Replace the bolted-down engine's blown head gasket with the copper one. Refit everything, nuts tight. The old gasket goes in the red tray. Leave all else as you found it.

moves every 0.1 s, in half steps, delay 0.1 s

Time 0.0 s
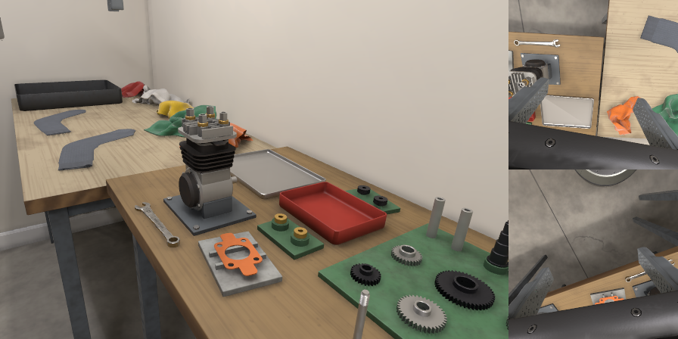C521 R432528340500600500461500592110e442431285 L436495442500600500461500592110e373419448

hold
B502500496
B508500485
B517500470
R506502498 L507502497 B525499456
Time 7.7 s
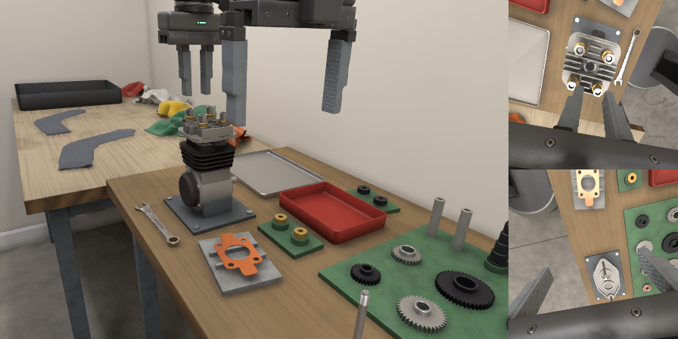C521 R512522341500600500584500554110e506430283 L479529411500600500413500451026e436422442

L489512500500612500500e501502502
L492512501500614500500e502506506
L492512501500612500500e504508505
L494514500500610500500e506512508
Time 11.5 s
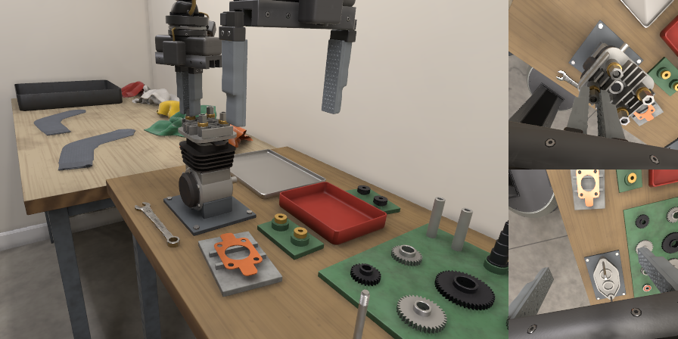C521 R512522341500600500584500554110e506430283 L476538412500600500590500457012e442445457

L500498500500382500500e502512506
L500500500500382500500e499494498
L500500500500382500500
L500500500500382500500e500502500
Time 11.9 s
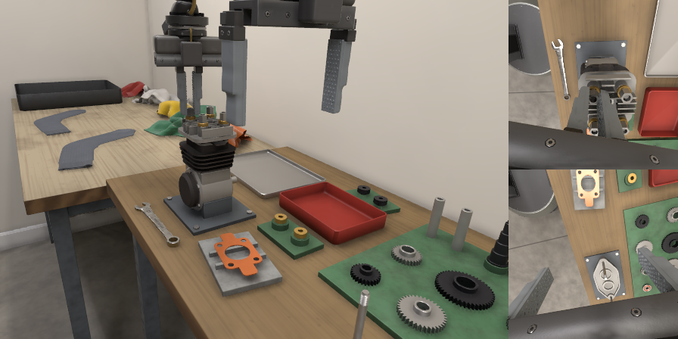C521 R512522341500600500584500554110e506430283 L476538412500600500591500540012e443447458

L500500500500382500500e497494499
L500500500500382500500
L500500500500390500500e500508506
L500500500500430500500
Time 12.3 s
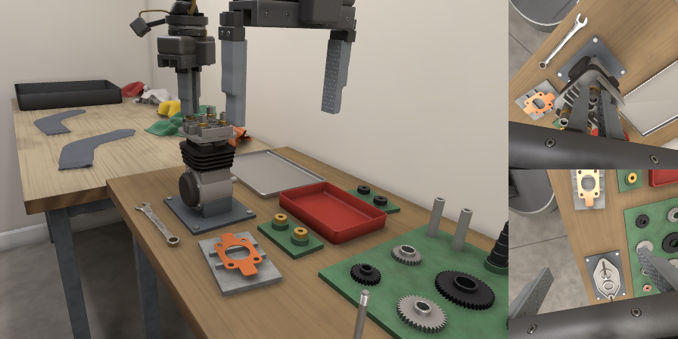C521 R512522341500600500584500554110e506430283 L476538412500600500529500596012e443447458

L500500500500472500500
hold
hold
L500500500500500500510
L500500500500500500509
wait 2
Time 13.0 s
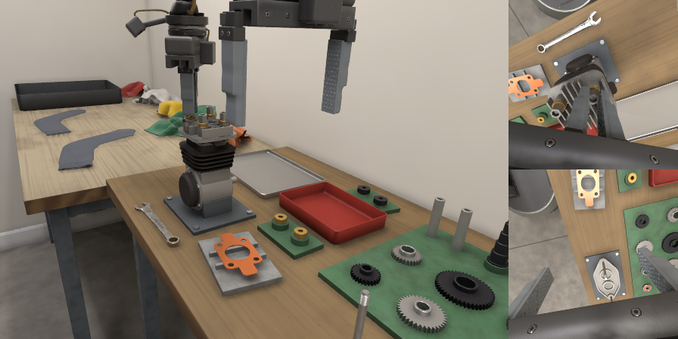C521 R512522341500600500584500554110e506430283 L476538412500600500508500600012e443448459

hold
hold
L498500501500508500500
L498498501500550500500
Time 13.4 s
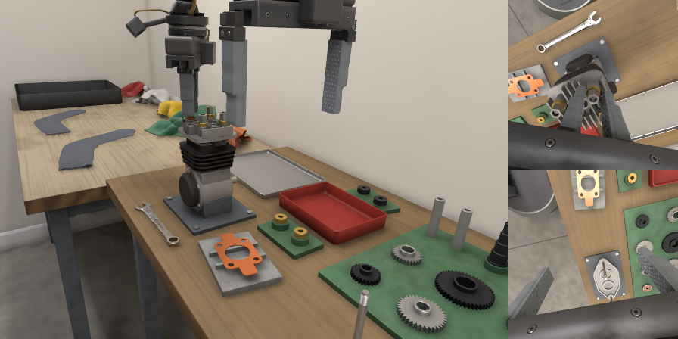C521 R512522341500600500584500554110e506430283 L476538412500600500508500600021e443448459

L500498500500594500500
L500500500500614500500
L500500500500618500500e496478491
L500500500500620500500
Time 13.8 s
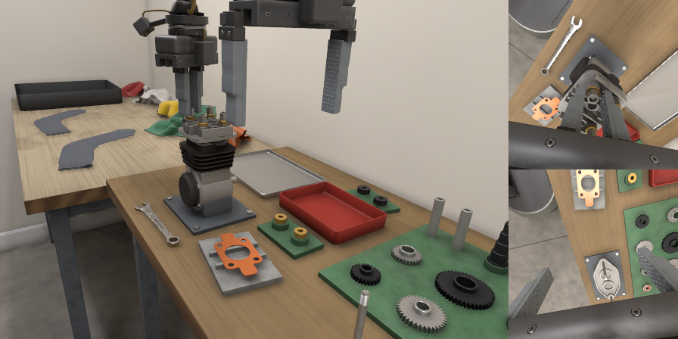C521 R512522341500600500584500554110e506430283 L476538412500600500560500580021e442446458

L500500500500618500500
L498500501500618500500e495478489
L500498500500620500500
L500500500500618500500
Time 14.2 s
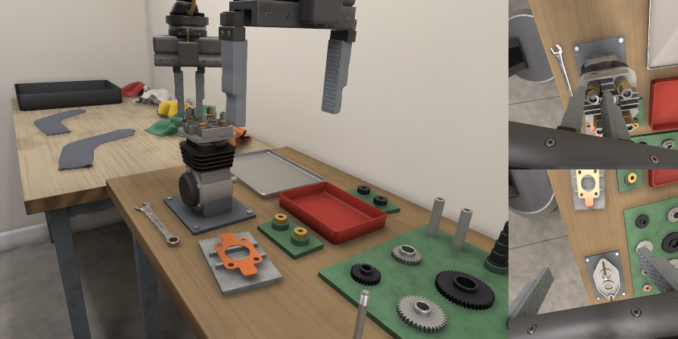C521 R512522341500600500584500554110e506430283 L476538412500600500600500505021e442441456

L500500500500618500500e496476484
L498500501500620500500
L500498500500620500500
L500500500500618500500e496480484
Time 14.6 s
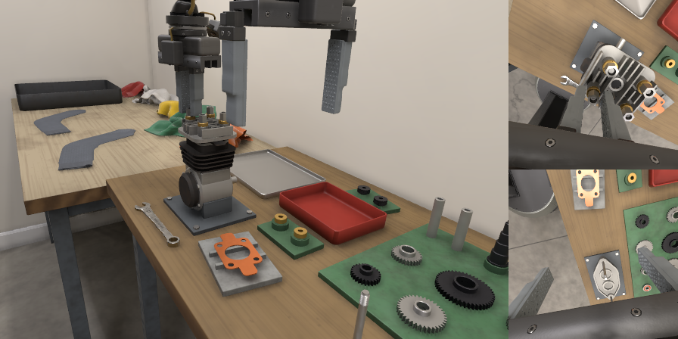C521 R512522341500600500584500554110e506430283 L476538412500600500568500427021e441436452

L500500500500620500500
L497500499500620500500
L500498500500618500500e494478481
L500498500500618500500
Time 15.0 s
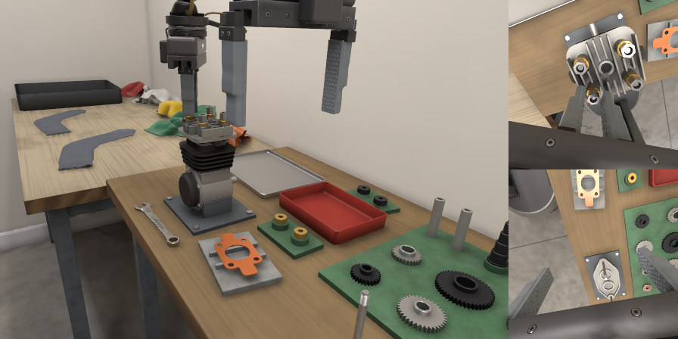C521 R512522341500600500584500554110e506430283 L476538412500600501488500401021e440433449

L500498500498620501500
L500500500498620501500
L501500502500618500500e498492494
L500500500500618500500
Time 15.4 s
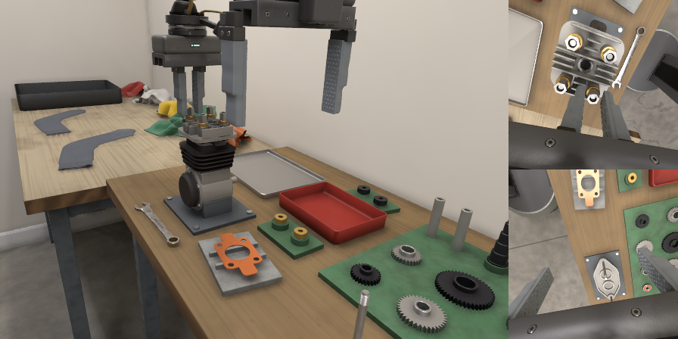C521 R512522341500600500584500554110e506430283 L476538412500600500416500445021e439429445

L500500500500618500500e501500502
L500500500500620500500
L498500501500612500500
L498500501500572500500
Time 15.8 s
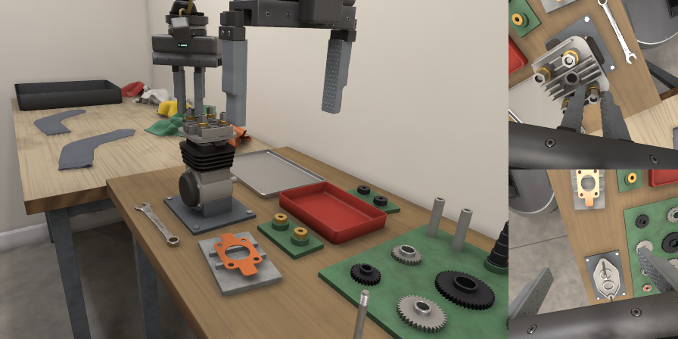C521 R512522341500600500584500554110e506430283 L476538412500600500404500528021e439428445

hold
L500500500500504500500
hold
hold
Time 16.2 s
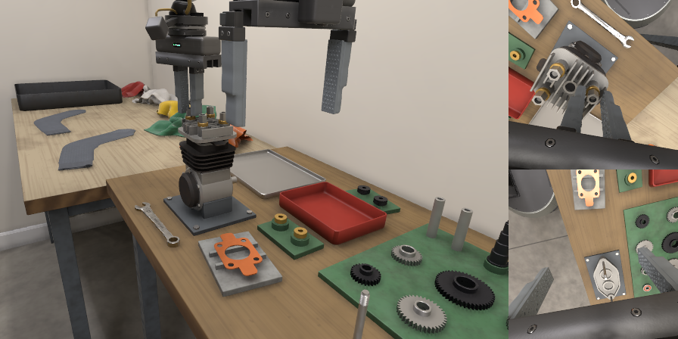C521 R512522341500600500584500554110e506430283 L476538412500600500418500557021e439427443

L500500500500500500479
hold
hold
hold
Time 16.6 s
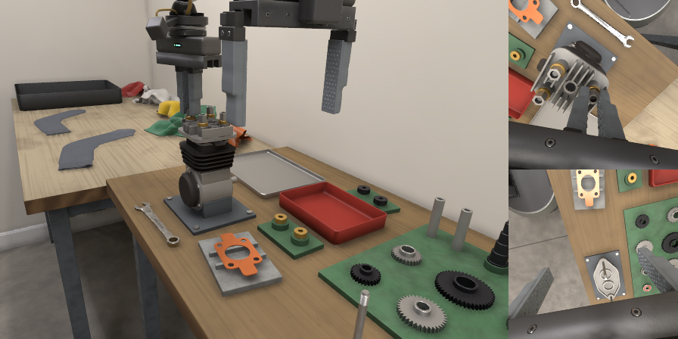C521 R512522341500600500584500554110e506430283 L476538412500600500418500557013e439427443

L498500501500490500500
L498498501500450500500
L498498501500408500500
L500498500500386500500
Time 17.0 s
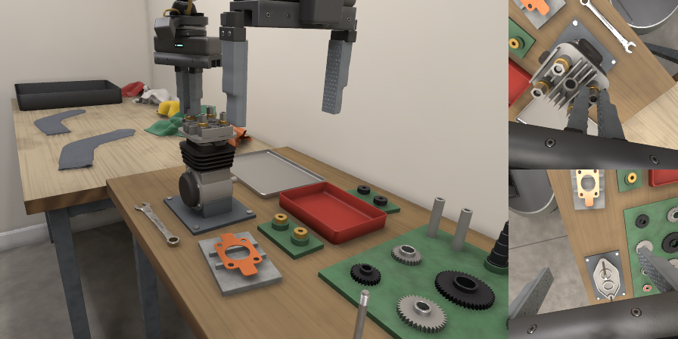C521 R512522341500600500584500554110e506430283 L476538412500600500407500536012e439428444

L500498500500382500500
L500498500500382500500
L500498500500382500500e503516516
L500498500500380500500
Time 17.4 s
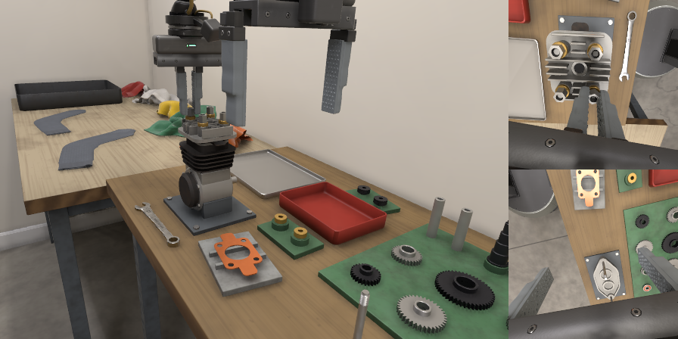C521 R512522341500600500584500554110e506430283 L476538412500600500417500444012e440433450

L500498500500380500500
L500498500500382500500e503518516
L500498500500382500500
L500498500500380500500
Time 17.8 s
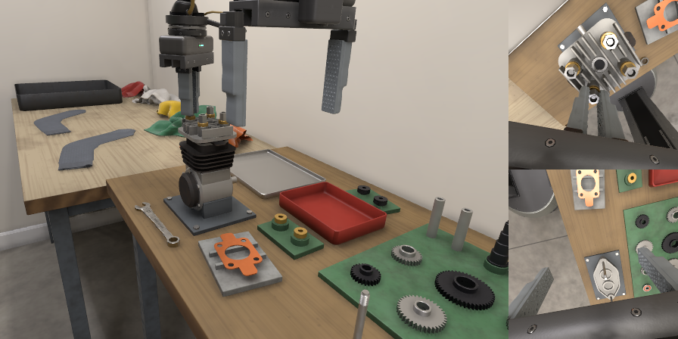C521 R512522341500600500584500554110e506430283 L476538412499600500480500402012e441436452

L500498500500382500500e503518512
L500498500500382500500
L500498500500382500500
L500498500500380500500
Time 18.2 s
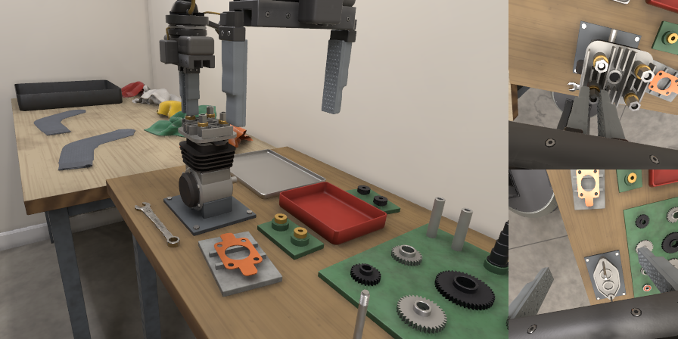C521 R512522341500600500584500554110e506430283 L476538412500600500562500421012e441441455

L501498502500380500500e504518509
L501498502500382500500
L501498502500382500500
L499498503500380500500e502512504
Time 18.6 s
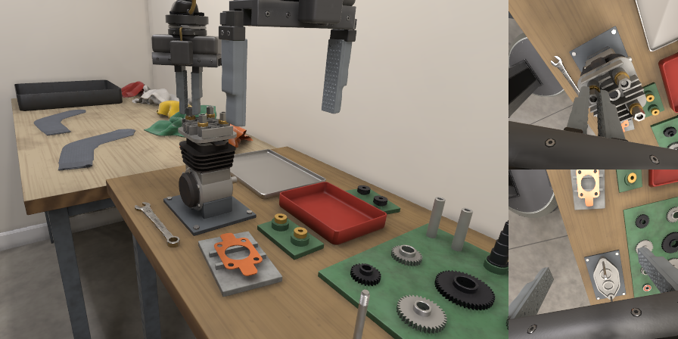C521 R512522341500600500584500554110e506430283 L476538412500600500600500497012e442445458

L498498501500380500500e498492496
L498498501500382500500
L498498501500382500500e501504502
R498500501 L498498501500380500500e498492496
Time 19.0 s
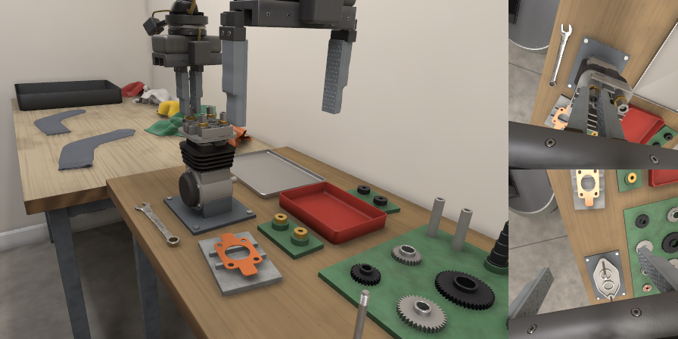C521 R512522341500600500584500554110e506430283 L476538412500600500558500582012e443447459

L498498501500390500500
L498500501500430500500
hold
L498500501500496500500
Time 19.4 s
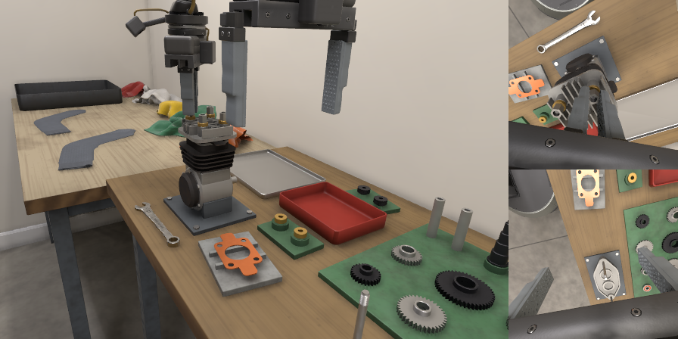C521 R512522341500600500584500554110e506430283 L476538412501600500509500600012e443447459

hold
hold
L498500501500500500510
L498500501500500500509
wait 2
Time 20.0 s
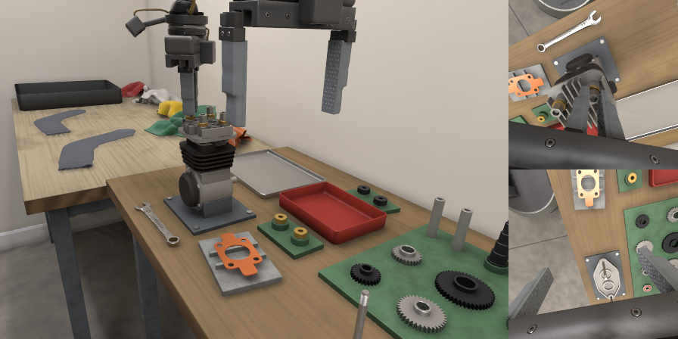C521 R512522341500600500584500554110e506430283 L476538412501600500508500600018e443447459

L500498500500508500500
L500498500500548500500e498486494
L500500500500592500500
L500500500500614500500e497478488
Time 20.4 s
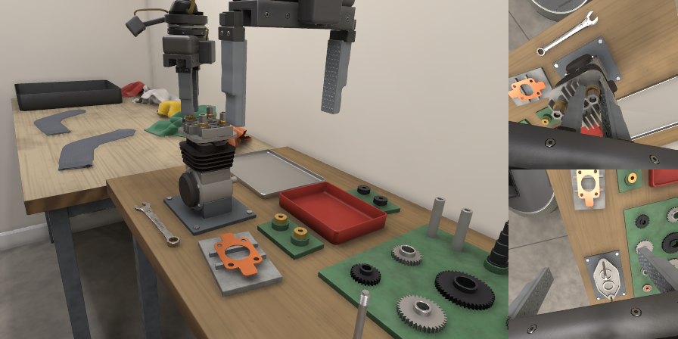C521 R512522341500600500584500554110e506430283 L476538412501600500522500597021e442446458

L500500500500618500500
L499498498500618500500
L499500498500620500500e496478486
L500500500500620500500
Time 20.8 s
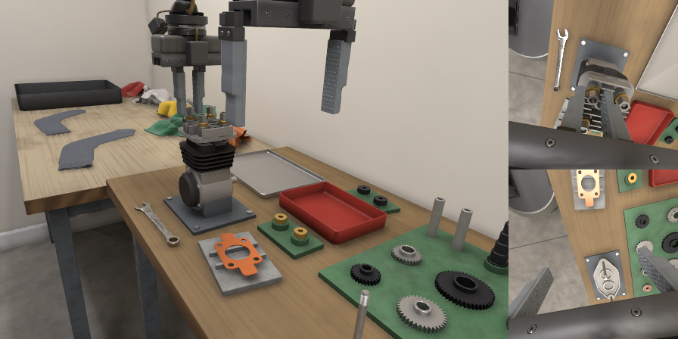C521 R512522341500600500584500554110e506430283 L476538412500600500588500548021e442442457

L500500500500620500500
L500498500500620500500e496478484
L498498501500620500500
L498498501500618500500
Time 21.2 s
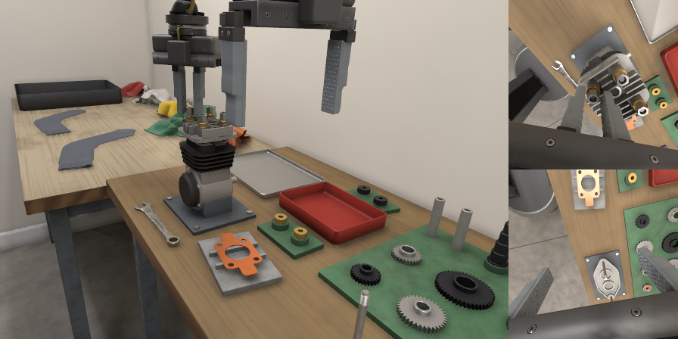C521 R512522341500600500584500554110e506430283 L476538412500600500593500463021e441437453

L500500500500618500500e497478482
L501500502500618500500
L500500500500620500500
L500500500500620500500e494478481
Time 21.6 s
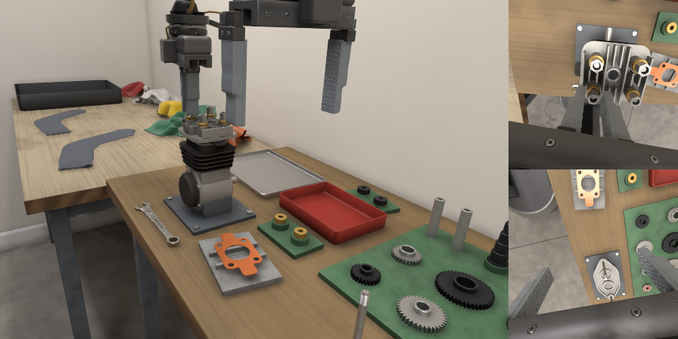C521 R512522341500600500584500554110e506429283 L476538412499600500532500405021e440433450

L500500500500620500500
L498498501500618500500
L497500499500618500500
L500500500500618500500e498494496
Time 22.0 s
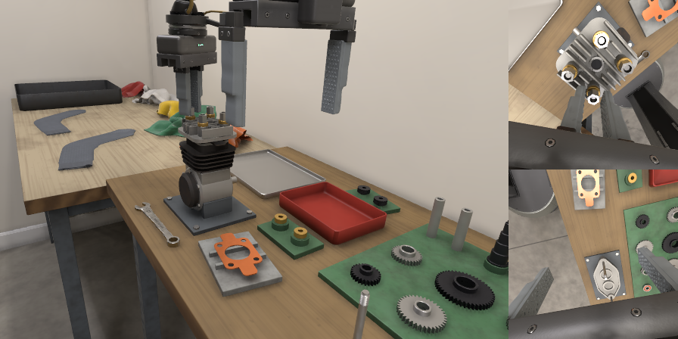C521 R512522341500600500584500554110e506430283 L476538412500600501447500415021e439429446

L500500500498618501500
L501500502498618501500e498502505
L501500502500618500500
L500500500500620500500e500502504
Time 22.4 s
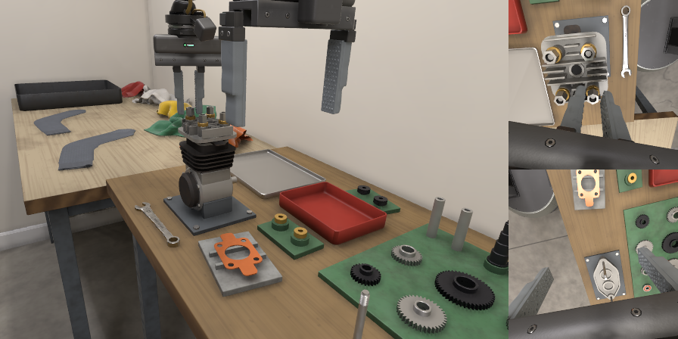C521 R512522341500600500584500554110e506430283 L476538412500600500401500485021e439428445

L499498498500612500500
L500500500500570500500
hold
L500500500500504500500
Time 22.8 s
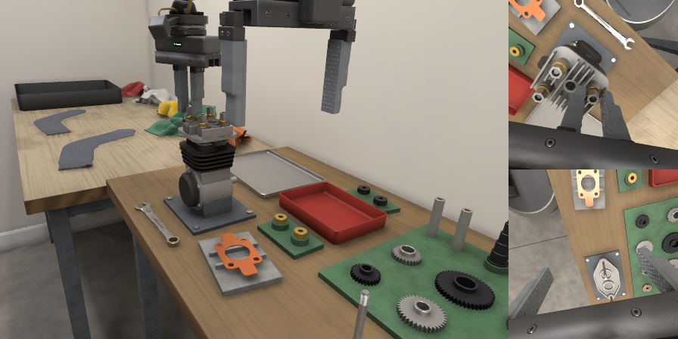C521 R512522341500600500584500554110e506430283 L476538412500600500417500555021e439427444

hold
L500498500500500500479
hold
hold
hold
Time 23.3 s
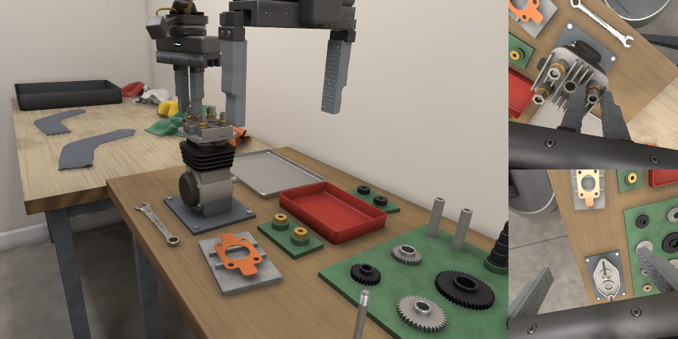C521 R512522341500600500584500554110e506430283 L476538412500600500418500557016e439427444

hold
hold
L498500501500492500500
L498500501500452500500
L498500501500408500500
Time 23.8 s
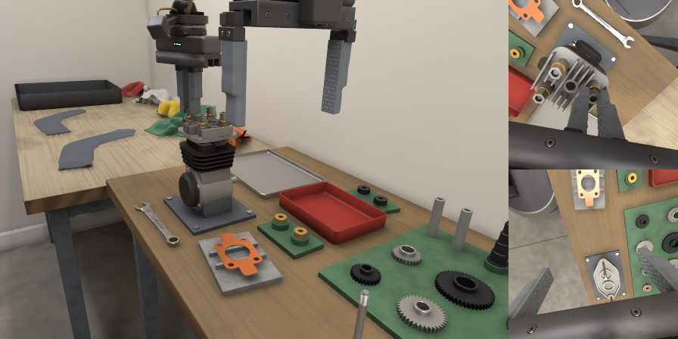C521 R512522341500600500584500554110e506430283 L476538412500600500414500552012e439427444

L500500500500386500500
L500500500500382500500
L500500500499380498500
L500500500499380498500
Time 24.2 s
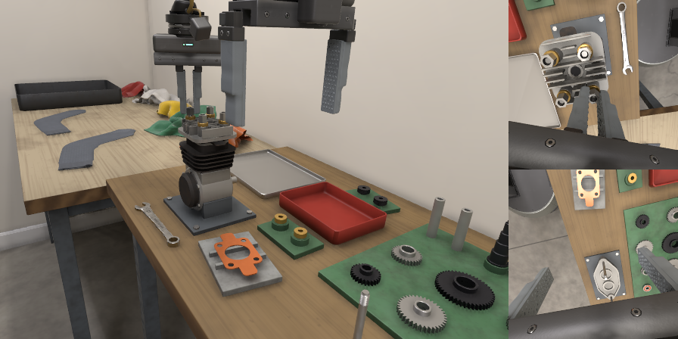C521 R512522341500600500584500554110e506430283 L476538412500600500404500473012e440432448

L500500500500382500500e504518516
L500500500500382500500
L500500500500382500500
L500500500500380500500
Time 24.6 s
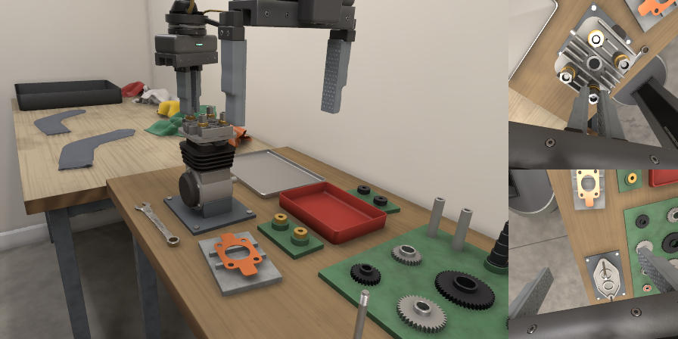C521 R512522341500600500584500554110e506430283 L476538412500600500459500409012e441436452

L500500500500380500500e503518512
L500500500500382500500
L500500500500380500500
L500500500500380500500
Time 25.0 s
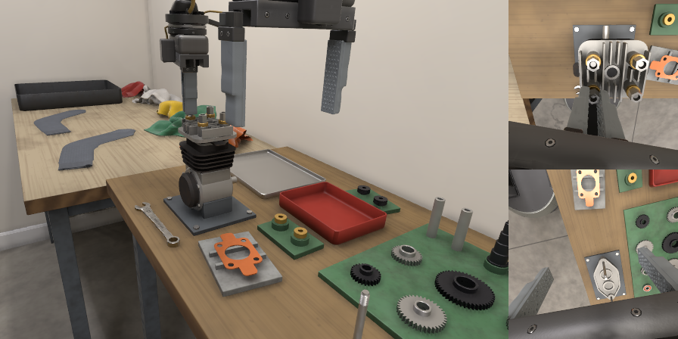C521 R512522341500600500584500554110e506430283 L476538412500600500544500410012e441440455

L501500502500382500500e503516507
L501500502500380500500
L501500502500382500500
L501500502500382500500e502512506
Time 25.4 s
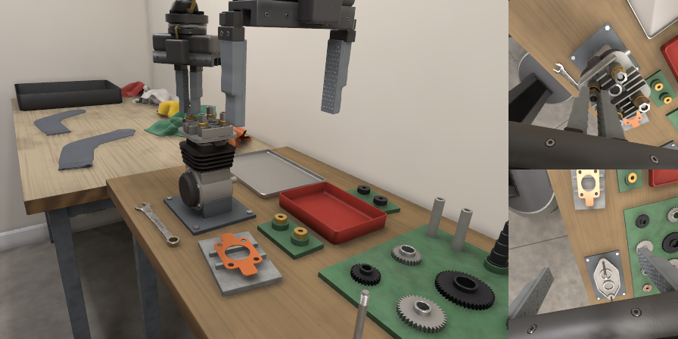C521 R512522341500600500584500554110e506430283 L476538412500600500597500476012e442445458

L499500503500380500500e500494496
L499500503500380500500
L498500501500380500500e501508502
L498500501500382500500e500496496
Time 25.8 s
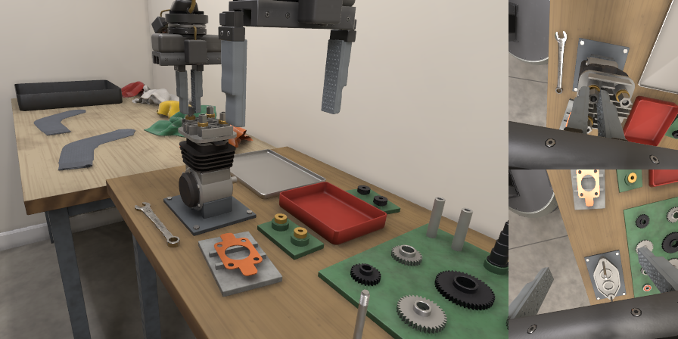C521 R512522341500600500584500554110e506430283 L476537412500600500581500559012e442446459

L498500501500382500500
L498500501501390502500e503508501
L498500501501428502500
L498500501500472500500
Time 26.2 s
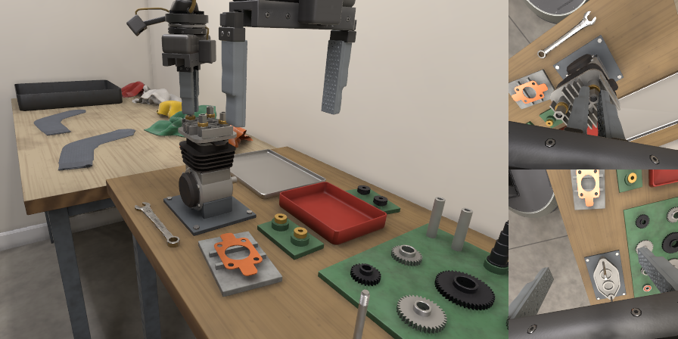C521 R512522341500600500584500554110e506430283 L476537412500600500513500599012e443447459

hold
hold
L498500501500502500510
L498500501500500500509
L498500501500500500500
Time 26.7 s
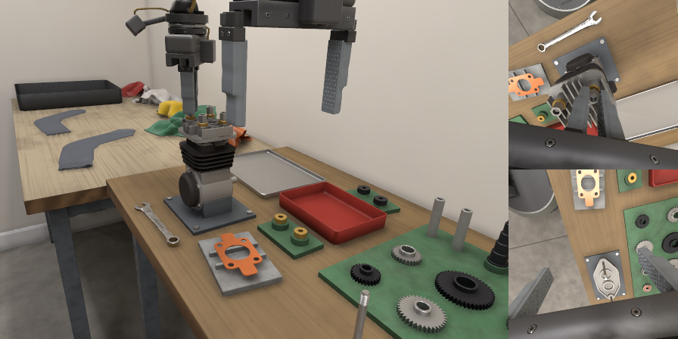C521 R512522341500600500584500554110e506430283 L476537412500600500508500600012e443448459

hold
L500500500500508500500
L500500500500548500500
L500500500500592500500
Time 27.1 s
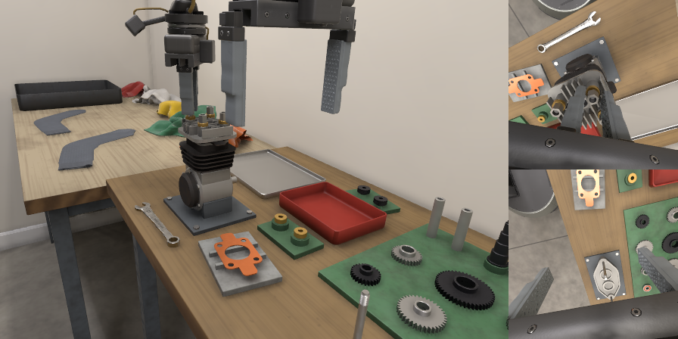C521 R512522341500600500584500554110e506430283 L476538412500600500510500600021e443448459

L500500500500614500500e495476489
L500500500500620500500
L499498498500620500500
L499500498500620500500
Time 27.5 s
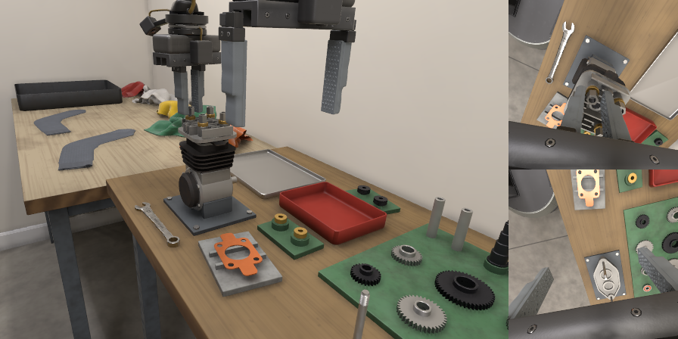C521 R512522341500600500584500554110e506430283 L476538412500600500575500566021e442444457

L500500500500618500500e496476486
L500500500500618500500
L500498500500618500500
L498500501500620500500e495478487
